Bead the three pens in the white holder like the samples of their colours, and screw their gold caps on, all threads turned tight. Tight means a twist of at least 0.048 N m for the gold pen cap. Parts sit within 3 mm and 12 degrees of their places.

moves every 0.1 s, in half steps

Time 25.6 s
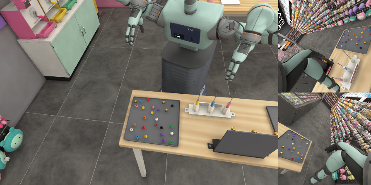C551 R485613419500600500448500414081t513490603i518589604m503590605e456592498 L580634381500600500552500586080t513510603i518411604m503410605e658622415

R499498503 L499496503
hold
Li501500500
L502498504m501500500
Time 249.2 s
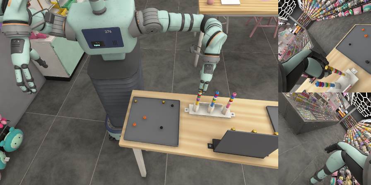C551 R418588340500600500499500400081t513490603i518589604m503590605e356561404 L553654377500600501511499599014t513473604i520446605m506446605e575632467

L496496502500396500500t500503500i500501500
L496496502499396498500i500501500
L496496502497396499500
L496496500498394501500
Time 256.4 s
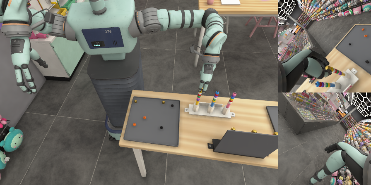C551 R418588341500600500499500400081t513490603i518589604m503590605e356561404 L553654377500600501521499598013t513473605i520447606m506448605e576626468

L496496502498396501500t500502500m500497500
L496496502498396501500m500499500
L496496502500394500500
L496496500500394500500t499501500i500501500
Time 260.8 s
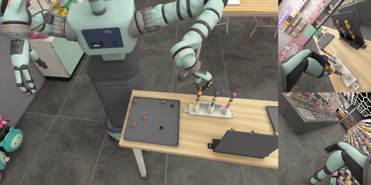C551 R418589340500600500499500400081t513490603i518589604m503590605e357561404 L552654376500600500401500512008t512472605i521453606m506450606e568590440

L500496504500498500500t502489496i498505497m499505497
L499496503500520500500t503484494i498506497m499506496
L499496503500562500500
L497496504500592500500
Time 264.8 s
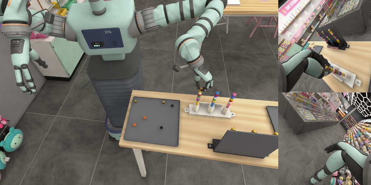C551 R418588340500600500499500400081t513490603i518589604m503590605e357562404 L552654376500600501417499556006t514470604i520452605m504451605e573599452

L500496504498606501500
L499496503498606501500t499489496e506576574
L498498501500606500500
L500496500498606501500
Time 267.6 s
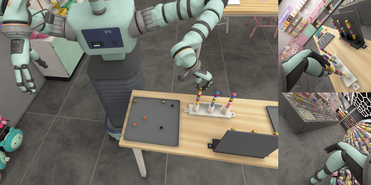C551 R418588341500600500499500400081t513490603i518589604m503590605e357561404 L552654376500600500401500512008t512472606i521452606m505451606e569591440

L499496503500534500500t502487495i498504497m500504497
L497496504500578500500t502483494i498506497m500507497
L498496505500600500500t502485495
L500496504500604500500i498508497
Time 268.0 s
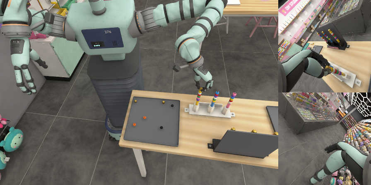C551 R418588340500600500499500400081t513490603i518589604m503590605e357561404 L552654376500600501424499564006t513470604i520451606m506451605e573598452

L500496504498606501500
L499496503498606501500t501486495e508584574
L498496501500606500500
L500498500500606500500
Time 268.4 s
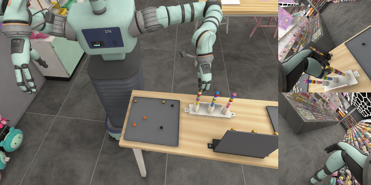C551 R418588340500600500499500400081t513490603i518589604m503590605e356561404 L553654377500600501493499600006t513470605i520451606m506452605e576614468

L501498502498604501500
L501496502498604501500
L501496502498606501500
L498496501500606500500
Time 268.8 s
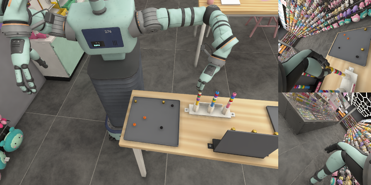C551 R418588340500600500499500400081t513490603i518589604m503590605e356561404 L553654377500600500558500581006t513470605i520451605m506452605e576620466

L498496501500606500500e504476429
L498496501500600500500t500488496i499506498m499505497
L496494502500534500500t500495499i500503499m500502499
L497494504500450500500t500501500i500499500m500499500
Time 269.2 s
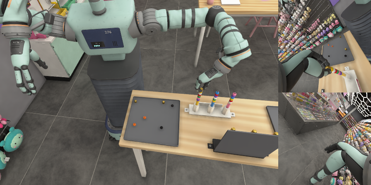C551 R418589340500600500499500400081t513490603i518589604m503590605e356562404 L553654376500600501593500536007t513471605i520451606m505451605e576616454

L497494508500406500500t500501500
L497494508499394498500t500502500i499498500m500498500
L497496504499394498500t500502500i500498500m500498500
L496496502498396501500t501504500i500495500m500496500
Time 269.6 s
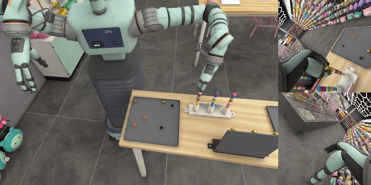C551 R418588341500600500499500400081t513490603i518589604m503590605e356562404 L553654377500600501534499594012t513473605i520449606m506448606e576618468

L496496500498396501500t500503500i500496500m500496500
L496496500500396500500m500497500
L496496502500394500500
L496496502497394499500
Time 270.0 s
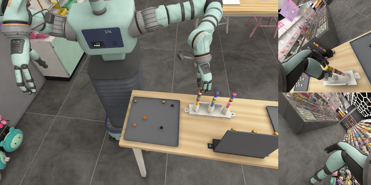C551 R418588340500600500499500400081t513490603i518589604m503590605e357562404 L553654377499600501457499590018t513476605i520445606m506445606e575609467

L496496502497394499500
L497496499500394500500t500497500i500503500m500503500
L497496499502394499500t500493500i500506500m500506500
L497496499502398499500i500506500
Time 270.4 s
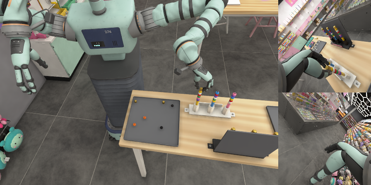C551 R418588340500600500499500400081t513490603i518589604m503590605e357562404 L552654376499600500406499533011t513472605i520448606m506448606e572595448

L498494501501430497500t500494500i500506500m500506500
L499494503501472497500t500498499m499502499
Lt501493498i500503499m499504498
L498496505t502487496i499505498m499506497
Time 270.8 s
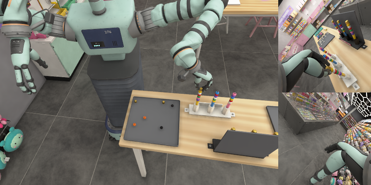C551 R418588340500600500499500400081t513490603i518589604m503590605e357561404 L552654376500600500401500512008t512471605i520451606m505450606e568591440

Lt502484494i499506497m500507497
L499496503500530500500i498507497
L499498503501574502500t502485495i498508497m500508497
L500498504501598502500
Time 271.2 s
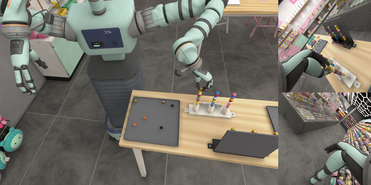C551 R418589340500600500499500400081t513490603i518589604m503590605e357562404 L552654376499600501411499546006t513470605i520451606m506451606e571594447

L501496506498604501500e530582596
L500496504498606501500
L497498504498606501500e507586576
L499498503500606500500
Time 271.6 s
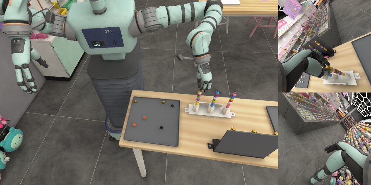C551 R418588341500600500499500400081t513490603i518589604m503590605e356561404 L553654377500600501471499596006t513470605i520451606m506451606e576612466

L500498500500606500500
L500498500498606501500
L501496502498604501500
L501498502498604501500e504518461
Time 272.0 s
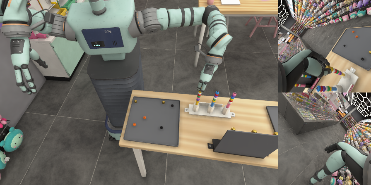C551 R418588340500600500499500400081t513490603i518589604m503590605e357562404 L553654377500600501548499588006t513470605i520451606m506452606e576622468

L498498501500606500500
L498496501500606500500
L498496501500602500500t500486495m499505497
L499496503500542500500t500494498i499504499m500503499
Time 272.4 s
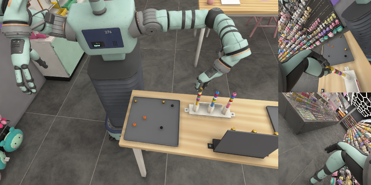C551 R418589340500600500499500400081t513490603i518589604m503590605e357562404 L553654376500600500594500534006t513470605i520451606m505452605e576618454

L497496504500456500500t500501500i500499500m500499500
L497496508499408498500
L497496508499396498500t500501500i500498500m500498500
L497496504500396500500t501502500i500497500m500498500
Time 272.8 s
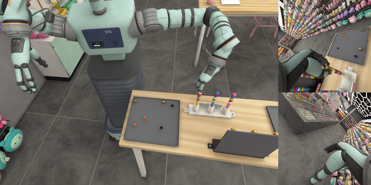C551 R418588341500600500499500400081t513490603i518589604m503590605e356562404 L553654377500600501554499584010t513472605i520449606m506449606e576621465

L496496502498396501500t501504500i500496500m500497500e495484536
L496496500497396499500t500505500i500496500m500495500
L496496502499394498500t499503500i500498500m500497500
L496496502500394500500
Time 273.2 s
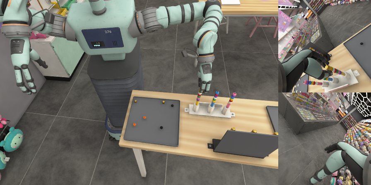C551 R418588340500600500499500400081t513490603i518589604m503590605e357562404 L553654377500600501478499597018t513476605i520445606m506445606e576615469

L496494500498394501500
L496496500498394501500t500500499
L497496499499394498500t500496499i500503499m500502499
L498496501501394497500t500493499i500507499m500506499
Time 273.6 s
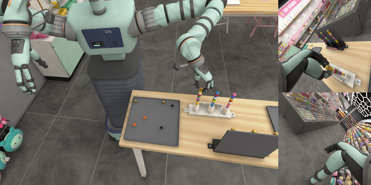C551 R418588340500600500499500400081t513490603i518589604m503590605e357562404 L552654376499600500415499552016t513475604i520447605m506446605e574599454

L498496501502396499500t500495500i500506500
L498494501500426500500t500496500i500505500m500505500
L499494503499468498500t500501500i499500500m499500500
Lt501495498i499502499m499502499
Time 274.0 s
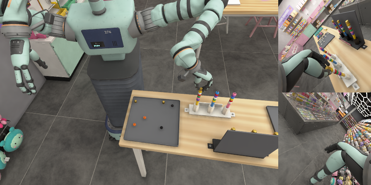C551 R418589340500600500499500400081t513490603i518589604m503590605e357561404 L552654376500600500401500512010t512472605i520451605m505449606e569591440

L498496505502502499500t502489496i499503498m499504497
L497496504503532501500t502486495i499506498m500506497
L496496502501574502500t501490497i499505498m500505498
L500496504498598501500t501490497i499506498
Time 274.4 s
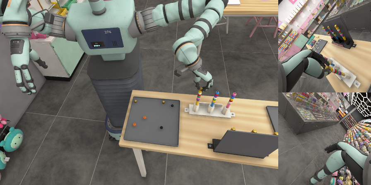C551 R418589340500600500499500400081t513490603i518589604m503590605e357561404 L552654376499600501411499546006t513470604i520451605m505450605e571594447

L501496506498604501500t501490497m500505498
L500496504500606500500
L499496503500606500500e509592571
L499496503498606501500t500490496
